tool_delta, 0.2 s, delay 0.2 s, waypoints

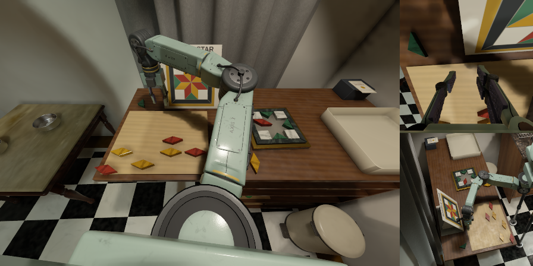R -195 416 529, 0 100 -1, 100 0 -7, 45. Base. Camera 1303, 0 79 61, 100 0 0

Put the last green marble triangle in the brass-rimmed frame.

R534405500500501474500 B500500500
